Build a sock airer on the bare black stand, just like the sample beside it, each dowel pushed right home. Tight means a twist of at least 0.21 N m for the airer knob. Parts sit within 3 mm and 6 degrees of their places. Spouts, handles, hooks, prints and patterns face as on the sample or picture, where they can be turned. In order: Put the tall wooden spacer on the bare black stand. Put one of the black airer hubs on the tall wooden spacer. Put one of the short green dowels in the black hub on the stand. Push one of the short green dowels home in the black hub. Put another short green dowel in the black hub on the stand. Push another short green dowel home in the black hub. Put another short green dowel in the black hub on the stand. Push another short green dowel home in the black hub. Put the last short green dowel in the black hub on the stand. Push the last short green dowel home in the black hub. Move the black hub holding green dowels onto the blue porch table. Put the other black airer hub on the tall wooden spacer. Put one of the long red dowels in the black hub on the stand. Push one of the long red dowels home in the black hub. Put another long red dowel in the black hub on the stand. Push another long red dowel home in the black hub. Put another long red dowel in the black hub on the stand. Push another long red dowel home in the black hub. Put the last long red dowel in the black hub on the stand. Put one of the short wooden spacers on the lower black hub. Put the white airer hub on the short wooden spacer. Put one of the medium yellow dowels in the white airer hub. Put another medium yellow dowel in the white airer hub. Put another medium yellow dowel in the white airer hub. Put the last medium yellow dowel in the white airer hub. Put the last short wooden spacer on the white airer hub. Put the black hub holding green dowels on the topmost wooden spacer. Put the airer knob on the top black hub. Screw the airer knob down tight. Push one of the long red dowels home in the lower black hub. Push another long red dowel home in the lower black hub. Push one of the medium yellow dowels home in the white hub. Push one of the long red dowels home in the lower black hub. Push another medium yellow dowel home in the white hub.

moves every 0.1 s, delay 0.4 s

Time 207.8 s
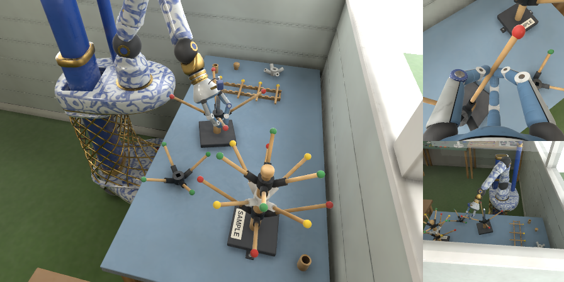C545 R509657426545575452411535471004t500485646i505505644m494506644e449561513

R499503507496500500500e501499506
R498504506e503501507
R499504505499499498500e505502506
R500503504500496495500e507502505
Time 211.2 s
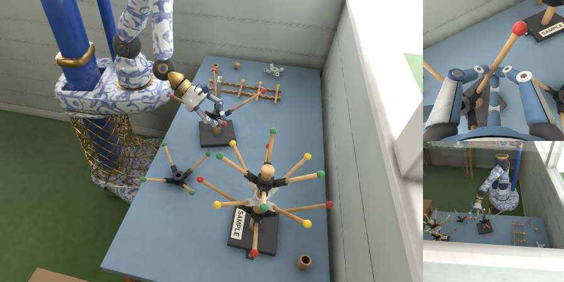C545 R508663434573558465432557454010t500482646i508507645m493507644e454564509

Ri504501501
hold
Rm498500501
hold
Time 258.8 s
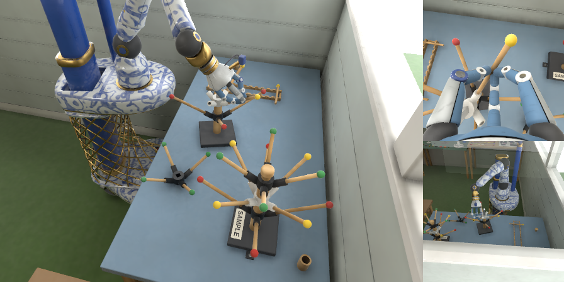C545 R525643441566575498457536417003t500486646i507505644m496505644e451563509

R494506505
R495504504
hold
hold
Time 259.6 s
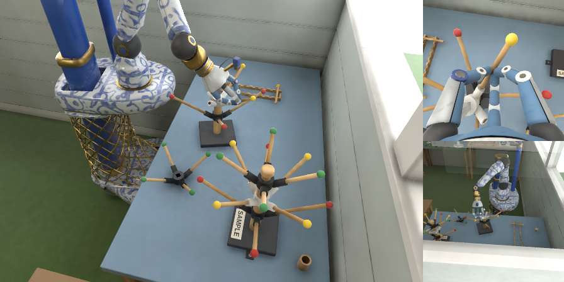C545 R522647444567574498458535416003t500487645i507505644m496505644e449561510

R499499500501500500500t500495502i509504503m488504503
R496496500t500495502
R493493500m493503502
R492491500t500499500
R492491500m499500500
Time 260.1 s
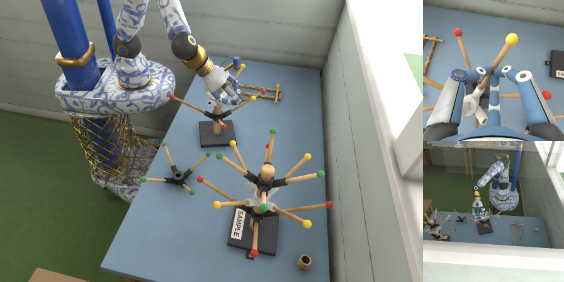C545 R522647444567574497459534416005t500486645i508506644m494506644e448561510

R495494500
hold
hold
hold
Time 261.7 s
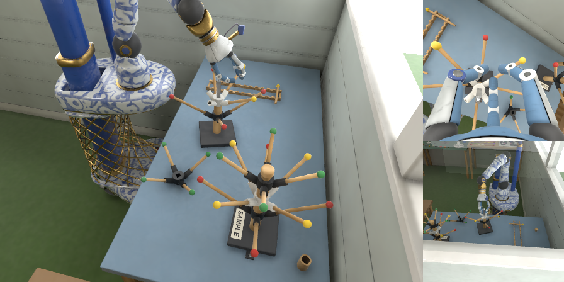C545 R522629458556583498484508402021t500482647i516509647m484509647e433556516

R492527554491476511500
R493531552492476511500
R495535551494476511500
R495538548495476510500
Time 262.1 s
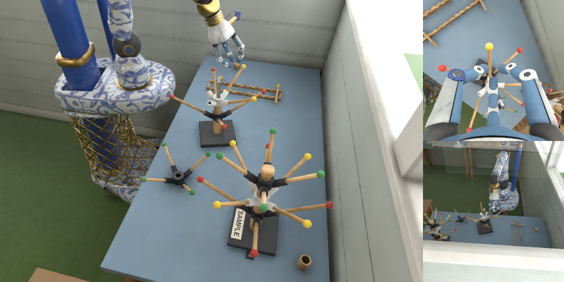C545 R519631483542591497523487404021t500482647i516509647m484509647e421554516

R495540545496477510500
R495542544496477510500
R494544543497477510500
R493544541498478509500e532511527
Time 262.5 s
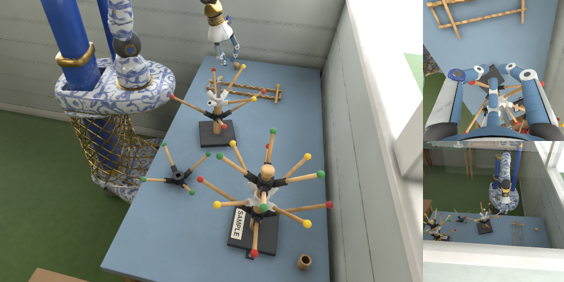C545 R515644506528596498558482421021t500482647i516509647m484509647e423554519

R493543538499479508500
R493541534500481507500
R494538526501486506500
R496532517501491504500
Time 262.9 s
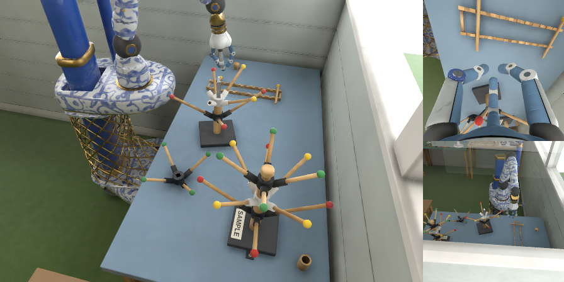C545 R513663525514599499584488447021t500482647i516509647m484509647e436557528

R498523508501495502500
R499515503
R500507501
R499502500500500500500
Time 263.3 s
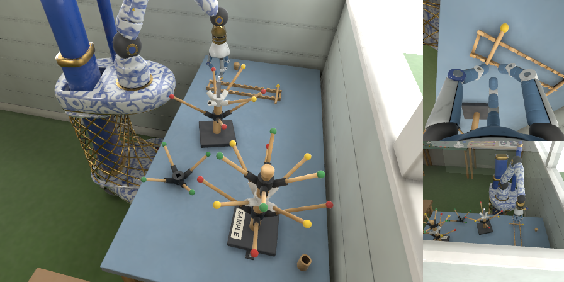C545 R510681540503600500596497471021t500482647i516509647m484509647e449563538

hold
hold
hold
R502505499
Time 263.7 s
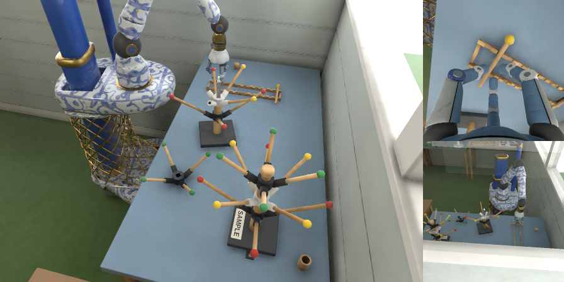C545 R509689542501600500597499476021t500482647i516509647m484509647e454566541

R504511499
R504514499
R502513499
R500512500501499499500
R500510500
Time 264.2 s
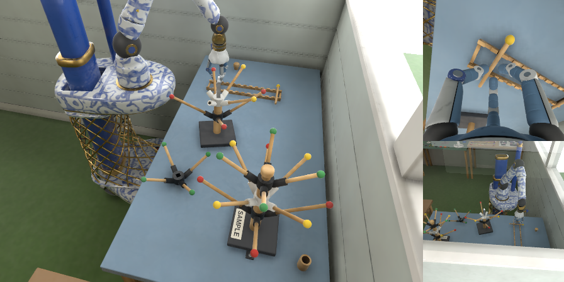C545 R509689542501600500597499476021t500482647i516509647m484509647e455566541

R500505500500500500500
hold
hold
Rt500505500i495497500m504498500
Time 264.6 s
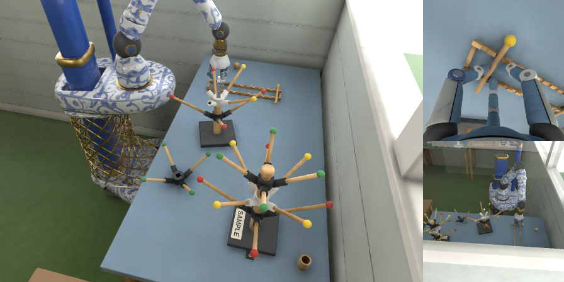C545 R510695542501600501597499476021t500482647i516509647m484509647e459569541

hold
Rt500503500i495497500m504498500
Rt500499499i494496499
Ri494496499m499500500
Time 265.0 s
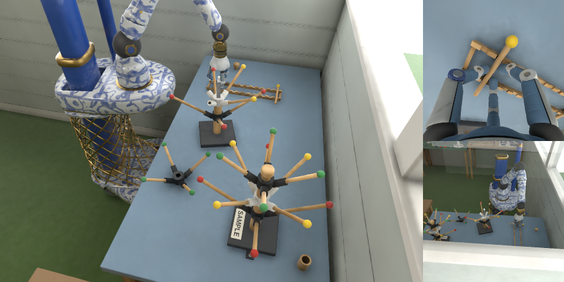C545 R510697542501600501597499476020t500482647i516509647m484509646e460569542

Ri496497499m499500500
Rt500509497i493495496m508495496
Rt500516493i487491490m517490490
Rt500520490i482487485m521488486
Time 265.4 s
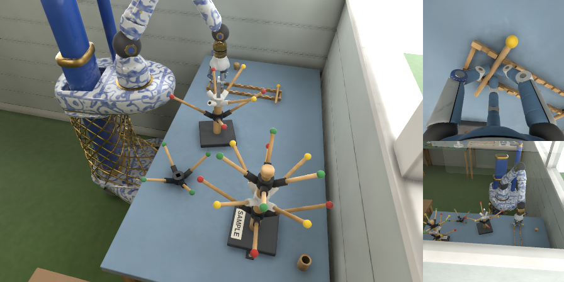C545 R510697542501600501597499476013t500483647i510507647m488507647e460569542

Rt500518491i483487486m516489489
Rm514489490
Rm515489489
hold
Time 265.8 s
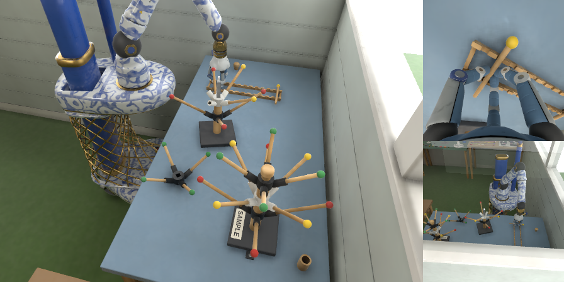C545 R510697542501600501597499476005t500485646i505506645m493506644e460569542

hold
R500494499
R500487499
R499477499500498500500i485487488
R498468496499495500500
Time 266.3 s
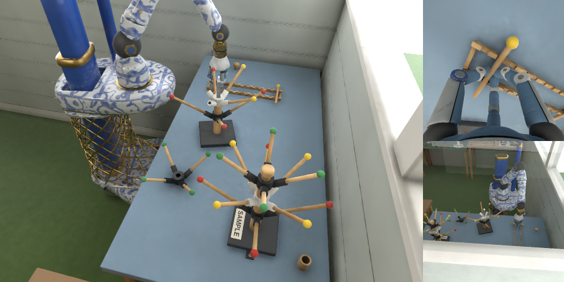C545 R510697542501600501597499476004t500485646i505506645m494505644e460569542

R497461489496487500500
R494459483493478500500
R491457476491470501500
R489456471490465502500
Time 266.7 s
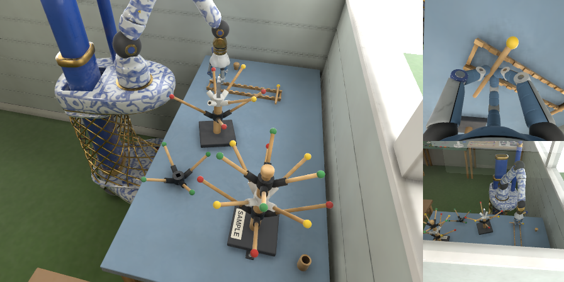C545 R510691541501600501597499478004t500485646i505506645m494505644e456567540

R489455469489463504500
R488455469487462505500
R487457467487462507500
R486459463487462508500
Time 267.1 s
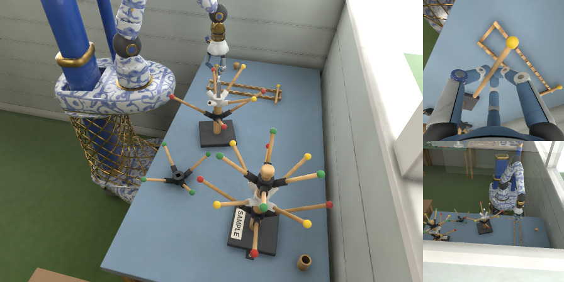C545 R507674534503600493600498507004t500485646i505505645m494505644e443560534

R486466459487463510500
R484472455486464512500t500518490i486487489
R483480450486464513500
R483485445486464514500
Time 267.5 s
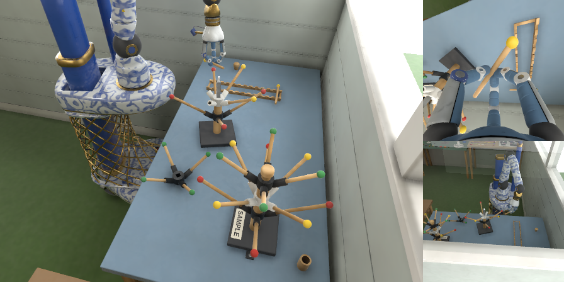C545 R503657522505598480585506553004t500485646i505505645m494505644e428555525

R483489444486465515500e480502484
R482492443486466517500e481502484
R482494442485467518500
R484494441485467519500
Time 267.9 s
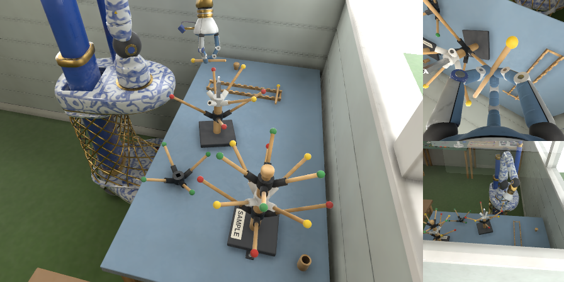C545 R496642500507593463536532588004t500485646i505505645m494505644e416554517

R488496441485469520500
R492499442485470521500
R497503446486473520500
R501505452487477518500
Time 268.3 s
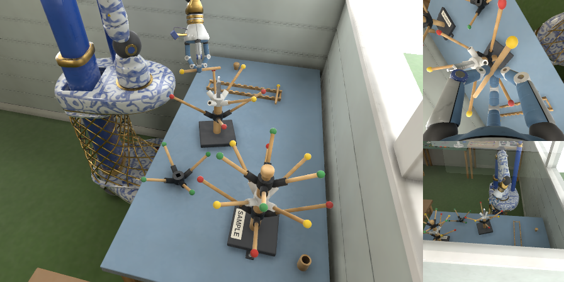C545 R488638475508586449481551584004t500485646i505505645m494505644e407555511

R505506462488482515500
R506507472490486512500
R506507482494491508500i487487490m516489488
R505506491497495505500
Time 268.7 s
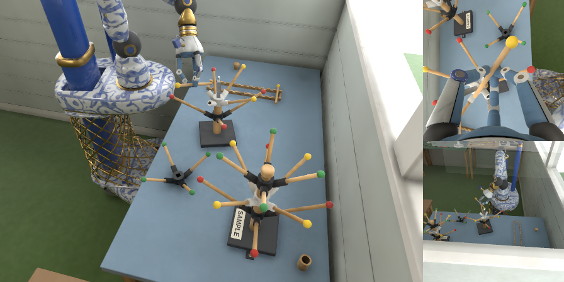C545 R485637451509577437435553554004t500485646i505505645m494505644e408555511

R503503497498497502500t500517491i483488486m515489489
R501501499
hold
hold
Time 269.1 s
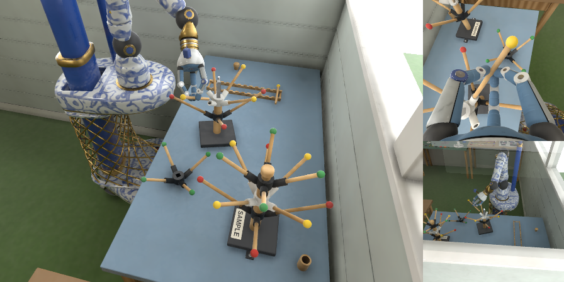C545 R487640437510570429417545532004t500485646i505505645m494505644e419554515

hold
R500501502499501500500
R501503504498501501500
R502504505498501501500
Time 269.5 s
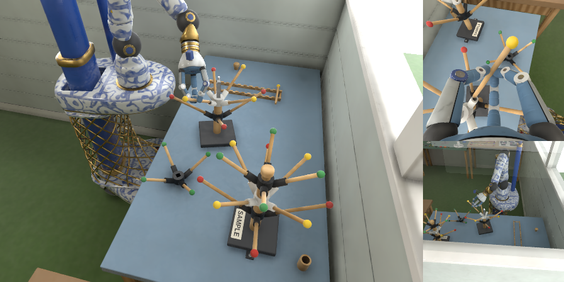C545 R488641437511569428415544529004t500485646i505505645m494505644e421554516

R502504505498501501500
R502504504
R503504504
R503503504
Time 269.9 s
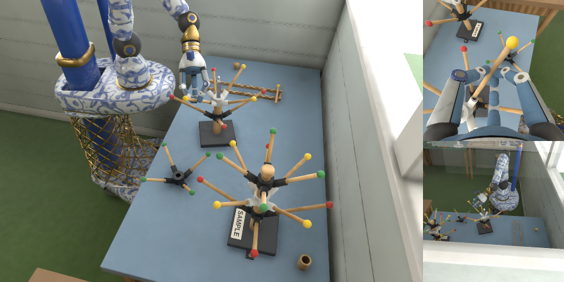C545 R488642438509567427415544529004t500485646i505505645m494505644e423554517

R503503503
R502502502
hold
hold
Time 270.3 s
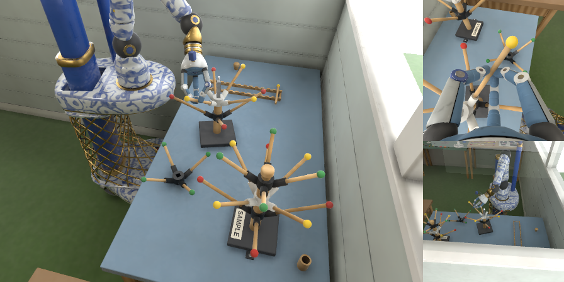C545 R489643439508566426415543529004t500485646i505505645m494505644e425555518

hold
R502502502501500500500
R503505504502499499500
R505507505
R505507506502499499500
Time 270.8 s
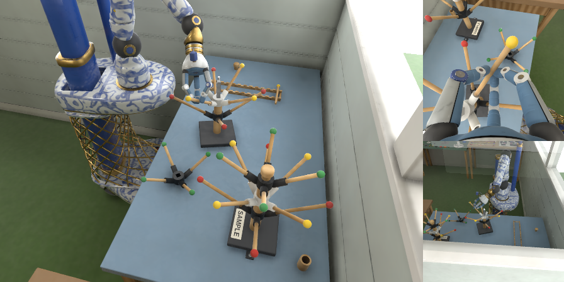C545 R489644440508566426415543529004t500485646i505505645m494505644e427555518

R505506506
R503504504
hold
R501501501
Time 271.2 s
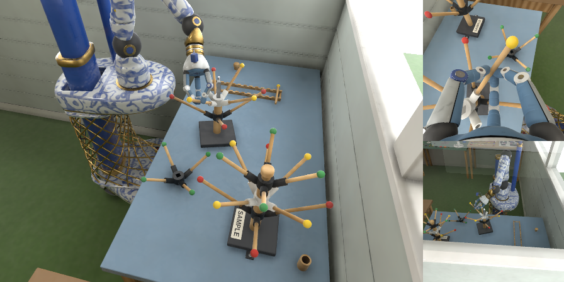C545 R491646441509568427415544529004t500485646i505505645m494505644e428555519

hold
hold
R501500501500499501500t500513493i487491490m511492492
Rt500505498i495497497m504497498
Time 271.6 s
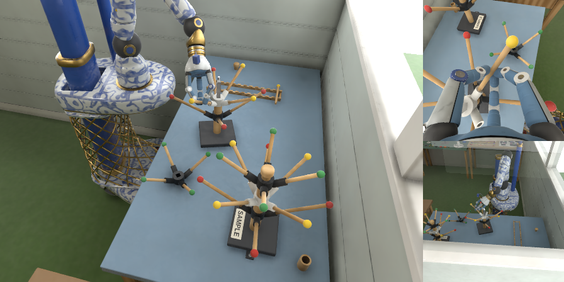C545 R492648443510569428415544530004t500485646i505505645m494505644e430555520

Rt500499500i501500500m499500500
Rt500499500i501500500m499500500
R500497504t500499500i501500500m498501500
R499493508t500498499i501501499
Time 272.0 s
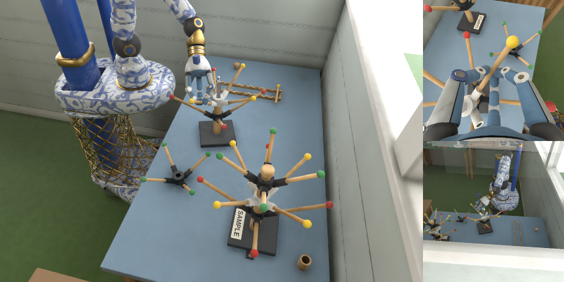C545 R492648443510569428415543529004t500485646i505506645m494505644e430555520

R498491509t500497499i502501499m498501499
R498491508t500499500i506503500m495502501
Ri507502501m494502502
R500498502m495501502
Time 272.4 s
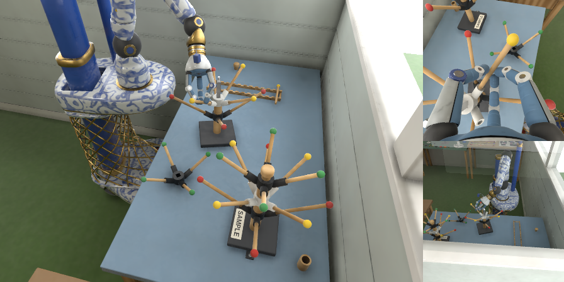C545 R492647444510569428414543529009t500483647i507507646m492507644e429555520

Ri504501501m496501501
Rm498501501
hold
R499496503500500499500m499500501
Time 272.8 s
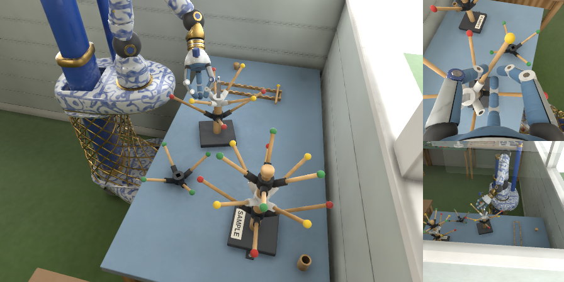C545 R491644447510569428415543529017t500481647i513509646m487508645e424554518

R499492509500501499500
R500488517502504496500
R502487524504508491500
R505489531507514485500
R510492535510520480500
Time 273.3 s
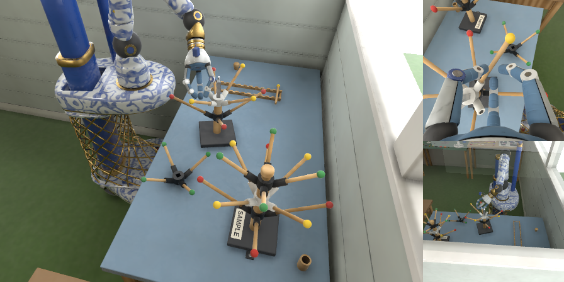C545 R491643448511569428415543529021t500481647i516510646m484509647e422554517

R517497538512524476500
R522501540514528474500
R529505539515529475500
R535509539515529477500
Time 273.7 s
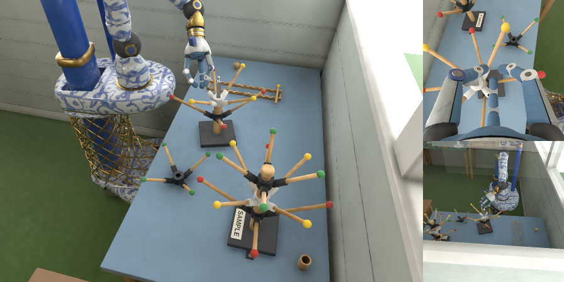C545 R492638458511571431425552541021t500481647i516510646m484509647e415554514

R539513538515530478500
R541516536516531479500
R542518534516532479500e539510528
R543520533516532480500
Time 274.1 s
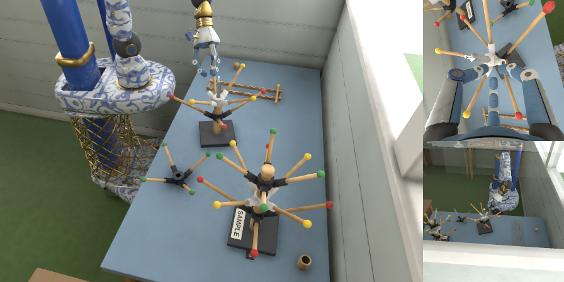C545 R501639475514579441469560574021t500481647i516510646m484509647e419554517

R542522531516532482500
R542524528516532483500
R543525527516533484500
R544525527517533486500
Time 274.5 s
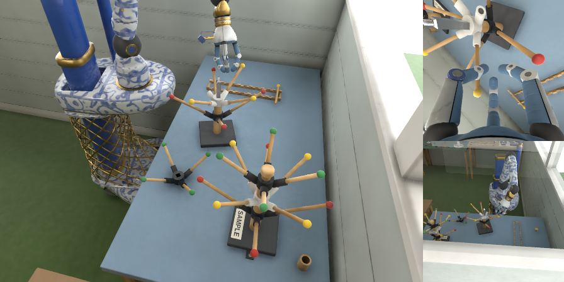C545 R518645491515587453525543587021t500481647i516510646m484509647e436557528

R547527527518534487500
R548529526518534488500
R547531524517534490500
R545532523516533491500
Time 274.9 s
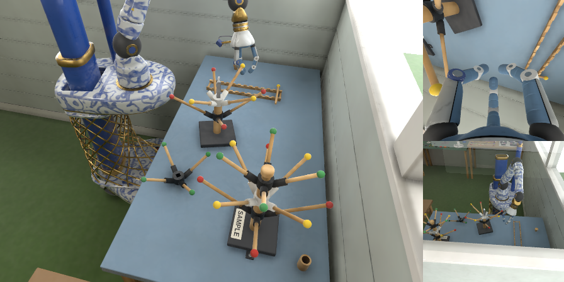C545 R536655505517593466571512569021t500481647i516510646m484509647e453564538

R541533520515530493500
R536533517513525494500
R528532511510519496500
R520529506507512497500
